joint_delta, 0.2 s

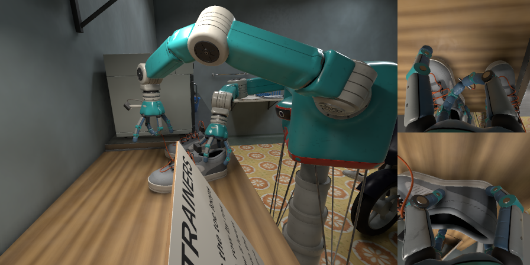R joints 88 3 -76 80 -103 63 102, 372 196 62, 7 41 -91, -99 13 -2, 88, tips 0 -52 123, 58 0 123, 0 49 123, -58 0 123. L joints 111 40 -119 64 -51 71 5, 583 222 144, 2 2 -100, 89 -45 1, 0, tips 0 6 112, 75 0 122, 0 -7 112, -76 0 122. Torso joints 457. Base. Camera 207 803 364, 31 -90 -30, -95 -32 -3

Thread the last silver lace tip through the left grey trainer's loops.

R498500501499500498499506t500497500i502500500m500503500r497500500 L430470497393514500514501t500490491i499500500m500516486r502500501 B500500500
